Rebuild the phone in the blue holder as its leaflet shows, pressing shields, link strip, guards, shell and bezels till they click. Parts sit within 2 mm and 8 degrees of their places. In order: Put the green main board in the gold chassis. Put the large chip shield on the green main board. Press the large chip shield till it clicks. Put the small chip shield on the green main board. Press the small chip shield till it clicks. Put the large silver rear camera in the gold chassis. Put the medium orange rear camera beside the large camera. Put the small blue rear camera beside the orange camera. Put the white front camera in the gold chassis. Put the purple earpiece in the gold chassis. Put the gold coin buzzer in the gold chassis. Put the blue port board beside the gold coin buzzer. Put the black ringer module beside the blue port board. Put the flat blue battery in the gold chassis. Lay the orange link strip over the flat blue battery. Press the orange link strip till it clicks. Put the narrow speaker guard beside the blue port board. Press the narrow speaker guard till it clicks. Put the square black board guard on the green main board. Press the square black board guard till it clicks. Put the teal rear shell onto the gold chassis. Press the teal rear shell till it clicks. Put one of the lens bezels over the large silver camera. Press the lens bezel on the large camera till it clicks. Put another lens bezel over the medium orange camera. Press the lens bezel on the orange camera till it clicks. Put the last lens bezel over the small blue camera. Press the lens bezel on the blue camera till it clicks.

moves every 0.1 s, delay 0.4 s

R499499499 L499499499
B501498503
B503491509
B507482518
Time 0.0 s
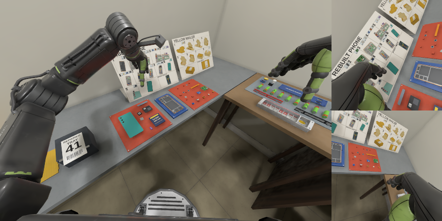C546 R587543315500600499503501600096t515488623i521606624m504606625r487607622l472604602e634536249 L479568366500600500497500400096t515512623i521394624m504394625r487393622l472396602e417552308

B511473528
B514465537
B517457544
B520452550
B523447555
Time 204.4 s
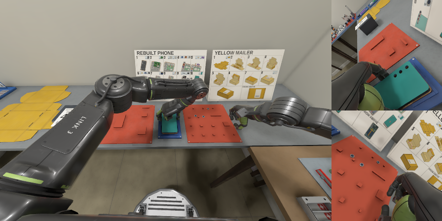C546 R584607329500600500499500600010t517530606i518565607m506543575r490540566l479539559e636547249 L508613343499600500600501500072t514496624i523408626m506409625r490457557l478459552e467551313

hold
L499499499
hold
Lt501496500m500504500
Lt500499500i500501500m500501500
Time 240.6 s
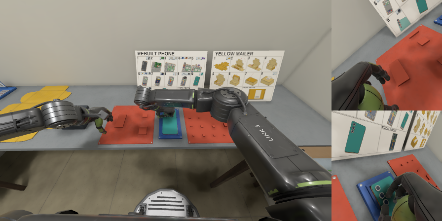C546 R504619351502600500586498550008t518530607i519561608m507544569r490541562l478540555e552560312 L435608326501600500501500400054t515487625i523418626m507419625r490459566l478461560e374547256

R501491499m500500502r500500502
hold
R501497499r500499501l500499501
hold
hold
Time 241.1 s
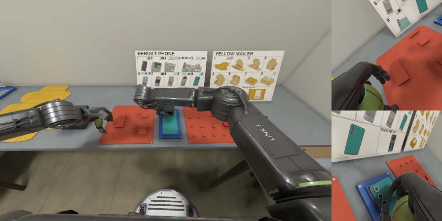C546 R504617351502600501586498550007t518531606i518563608m507544573r490541565l478540558e552558312 L435608326501600500501500400054t515487625i523418626m507419625r490459566l478461560e374547256

R501500499t500505500i501495500l501500501
R501501499
R501501499501500499500i501495500
R501501499t500502500i500495500
Ri500495500
R501501499t500501500i500495500
R501501499t500502500i501496499
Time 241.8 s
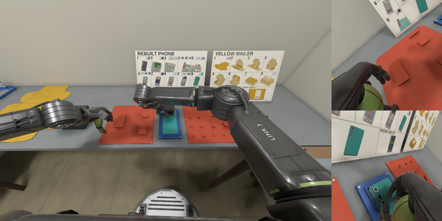C546 R504617351502600501586498550001t518535606i519558608m507544574r490540566l479539560e552558312 L435608326501600500501500400054t515487625i523418626m507419625r490459566l478461560e374547256

R501501499t500503500
R500501499t500504500
R500501499t500504500i500499500
R501503499t500500499
R501506499t500502498i500497498m500500498r500500499l500500499
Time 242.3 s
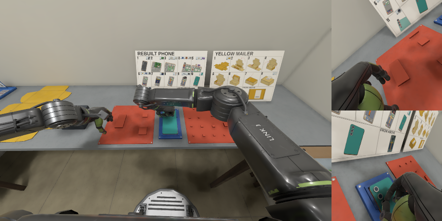C546 R504618351503600501586497550000t518537607i519552608m507544574r490540566l479539560e552559312 L435608326501600500501500400054t515487625i523418626m507419625r490459566l478461560e374547256

R501507499m500500497r500500498l500500497
R501507499500500500500t501505498i501495498r500500497
R501507499t501508497i501493497m500500497r500500497
R501508499m500500497r500500497l501500498
Rm500500497r500500497l501501498
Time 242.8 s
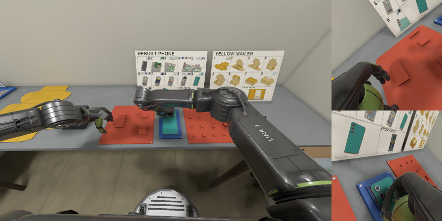C546 R504620351503600502586496550000t517540605i519551607m507544573r490540565l479539559e551560312 L435608326501600500501500400054t515487625i523418626m507419625r490459566l478461560e374547257

Rm500500497r500500497l501501498
Rm500500497r500500497l500500498
Rm500500497l500500498
R501506499t501507497
R501502499t500500501i499500500m500500501r499500500l500500501
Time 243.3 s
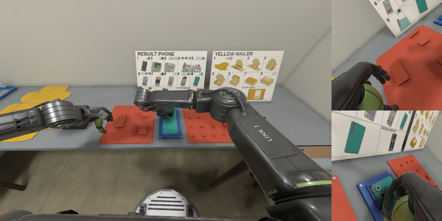C546 R504620351503600502586496550000t517540605i520550606m507544568r491540560l479540555e551560312 L435608327501600500501500400054t515487625i523418626m507419625r490459566l478461560e374547257

R501497499t499488503i498514502m499499505r500500502l500500503
R501493499t499479502i497525502m499499507r500500505l500499503
R503490498500499500500t498479502i496524501m500499504
R515488494500495500500t499486500i498515500m500501504l500500502e517484502 Le500499499
R530488491500489500500i499505499r500500502l500500502e535471502 Le500498499
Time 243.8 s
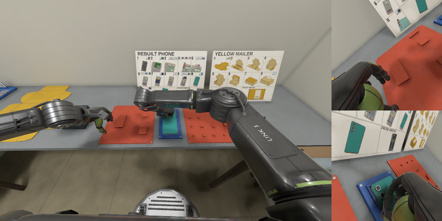C546 R504620351503600502586496550000t517540605i520551606m507544566r490540559l479540554e551559312 L435608327501600500501500400054t515487625i523418626m507419625r490459566l478461560e374547257

R546487487500484500500t500498499r500500502e556466498 Le500503499
R558486484499479500500m500500501l500500502
R562485482498477500500r499500502
R562484482498477500500r499501501
R561484482499477500500
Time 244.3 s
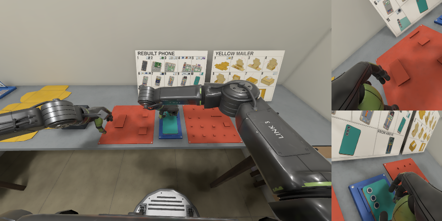C546 R513615349503600502580496560028t516517607i516577608m506544574r491540564l478539558e566548312 L435607326501600500501500400054t515487625i523418626m507419625r490459566l478461560e374546256

R562484482499477501500e578495449
R562484482499477501500e575501437
R563485482499477500500
R563485482499477500500
R561484483499478501500
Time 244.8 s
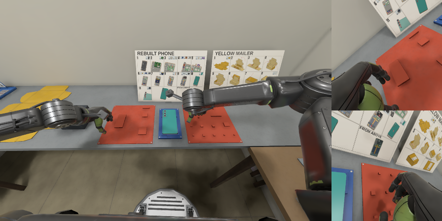C546 R545607340502600501548498588028t516517607i516577607m506544574r490540566l478540559e608540294 L435607326501600500501500400054t515487625i523418626m507419625r490459566l478461560e373547256

R551486486500482501500
R538490490500486500500
R520495494499492499500
R507498498
hold
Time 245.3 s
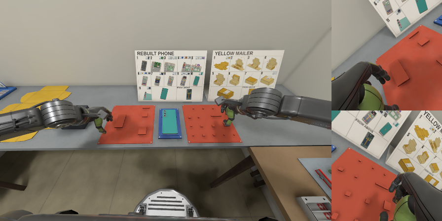C546 R577599331500600500509500600028t516517607i516577607m506544574r490540566l478540559e635547254 L434607327501600500501500400054t515487625i523418626m507419625r490459566l478461560e373547257

R500499501500500500500
R500499500
hold
hold
hold
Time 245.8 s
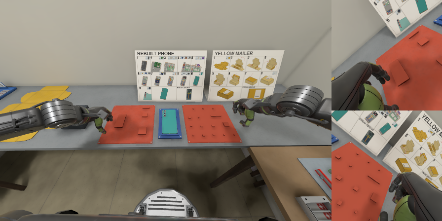C546 R584597329500600499499501600028t516517607i516577607m506544574r490540566l478540559e637549248 L434607327501600500501500400054t515487625i523418626m507419625r490459566l478461560e373547257

hold
hold
hold
hold
hold
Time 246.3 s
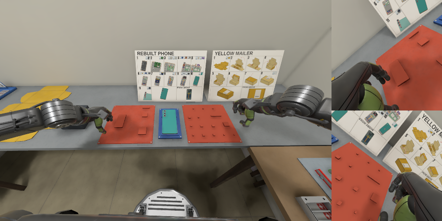C546 R584597329500600499499501600028t516517607i516577607m506544574r490540566l478540559e637549248 L434607327500600500501500400054t515487625i523418626m507419625r490459566l478461560e373547257

hold
hold
hold
hold
hold
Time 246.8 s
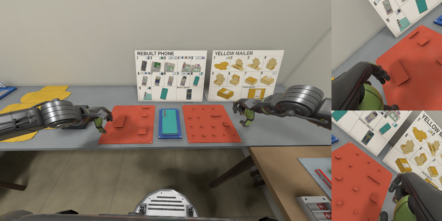C546 R584597329500600499499501600028t516517607i516577607m506544574r490540566l478540559e637549248 L434607327500600500501500400054t515487625i523418626m507419625r490459566l478461560e373547257

done
